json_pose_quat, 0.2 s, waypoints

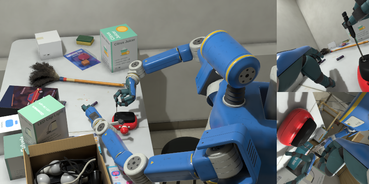R 527 -304 135, 76 62 -18, -64 77 -3, 0, tips 17 37 106, 19 54 108, 6 45 63. L 634 -290 50, 21 -62 -76, -65 49 -58, 85, tips 15 3 124, 21 -97 125, 4 -97 125. Base. Camera 262 1217 1363, 8 -79 -60, -99 -11 0
{"right": {"position": [0.527, -0.304, 0.135], "rotation": [0.606, -0.267, 0.719, 0.208], "gripper": 0.000, "thumb": [0.017, 0.037, 0.106], "index": [0.019, 0.054, 0.108], "middle": [0.006, 0.045, 0.063]}, "left": {"position": [0.634, -0.290, 0.050], "rotation": [0.027, 0.369, -0.862, 0.347], "gripper": 0.085, "thumb": [0.015, 0.003, 0.124], "index": [0.021, -0.097, 0.125], "middle": [0.004, -0.097, 0.125]}, "base": [0.000, 0.000, 0.000]}

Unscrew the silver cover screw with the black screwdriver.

{"right": {"position": [0.526, -0.303, 0.133], "rotation": [0.586, -0.330, 0.694, 0.259], "thumb": [0.020, 0.050, 0.099], "index": [0.022, 0.040, 0.098]}, "left": {"position": [0.635, -0.290, 0.050]}}
